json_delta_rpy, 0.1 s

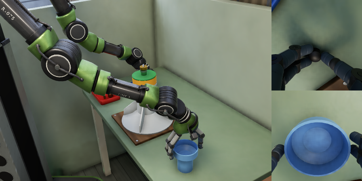R 646 -149 89, 0 0 -100, -93 -37 0, 104, tips 0 -61 145, 12 60 147, -12 60 147. L 487 396 17, 0 0 -100, 95 -31 0, 12, tips 0 15 145, 12 -14 146, -12 -15 146. Base. Camera 580 -921 759, -11 87 -47, 99 8 -8

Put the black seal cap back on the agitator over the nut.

{"left": {"position": {"x": 0.1, "y": -0.3, "z": 1.0}, "grip": 0.00, "index": {"index_x": 0.0, "index_y": 1.3, "index_z": 0.3}, "middle": {"middle_x": 0.0, "middle_y": 1.0, "middle_z": 0.5}}}
